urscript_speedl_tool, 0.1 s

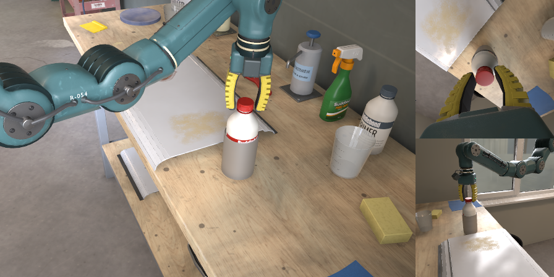R 101 460 703, 0 100 0, 100 0 -6, 42. Camera 645, 3 62 79, 100 -4 0

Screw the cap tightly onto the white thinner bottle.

speedl(in_tool([-0.003, -0.003, 0.001, 0.00, 0.00, 0.00]), a=5)
rq_move(110)
